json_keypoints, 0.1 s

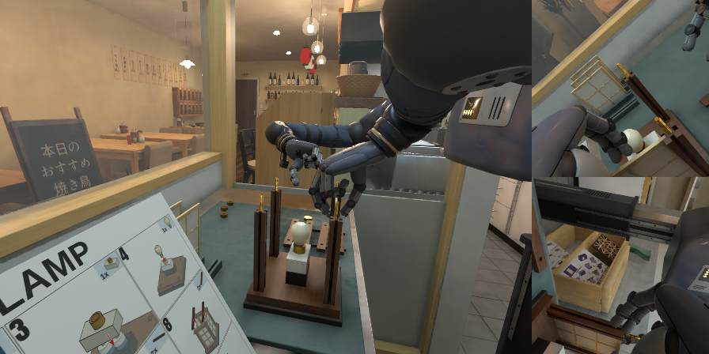R 409 -162 198, 12 86 -49, -99 15 3, 36, tips 15 21 124, 24 72 125, 6 73 125, -10 40 66, -21 39 59. L 371 19 199, 6 -2 -100, -97 23 -6, 20, tips 15 -30 124, 24 -64 125, 7 -64 125, -10 -40 64, -21 -39 58. Base. Camera 482 520 380, 4 -97 -24, -100 -5 2
{"right": {"points": [394.4, -265.7, 257.2, 436.4, -166.5, 197.3, 380.8, -157.7, 199.2], "thumb": [15.1, 21.3, 124.3], "index": [24.0, 72.4, 125.0], "middle": [6.1, 72.9, 125.0], "ring": [-10.1, 40.2, 65.9], "little": [-21.2, 38.7, 59.4]}, "left": {"points": [363.7, 20.8, 318.4, 352.0, 23.2, 197.3, 390.4, 14.1, 199.9], "thumb": [14.8, -29.8, 123.9], "index": [24.1, -64.2, 125.4], "middle": [6.9, -64.3, 125.1], "ring": [-9.8, -40.3, 63.8], "little": [-21.2, -39.3, 57.6]}, "base": [0.0, 0.0, 0.000]}

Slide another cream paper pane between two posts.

{"right": {"points": [394.3, -265.6, 257.2, 436.4, -166.4, 197.3, 380.7, -157.7, 199.2], "thumb": [15.2, 21.4, 124.3], "index": [23.9, 72.5, 125.0], "middle": [6.0, 72.9, 125.0], "ring": [-10.2, 40.3, 65.7], "little": [-20.9, 38.8, 59.6]}, "left": {"points": [364.9, 20.9, 321.9, 353.2, 23.2, 200.8, 391.6, 14.2, 203.4], "thumb": [14.7, -29.9, 123.9], "index": [24.1, -64.3, 125.4], "middle": [5.9, -64.2, 125.1], "ring": [-9.8, -40.4, 65.4], "little": [-21.3, -39.3, 59.1]}}
